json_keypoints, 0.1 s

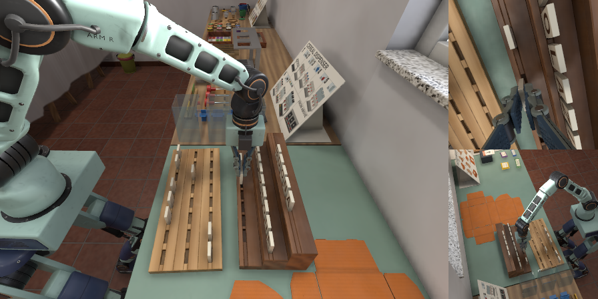R 549 134 91, -1 0 -100, 100 1 -1, 7. Base. Camera 518 -292 580, -3 72 -69, 100 3 -2
{"arm": {"points": [549.8, 135.0, 211.0, 535.4, 134.4, 91.1, 562.1, 134.5, 90.8]}, "base": [0.0, 0.0, 0.000]}

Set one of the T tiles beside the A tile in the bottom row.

{"arm": {"points": [555.0, 136.0, 202.0, 545.0, 135.4, 82.0, 565.0, 135.3, 82.0]}, "base": [-0.2, 0.2, 0.000]}
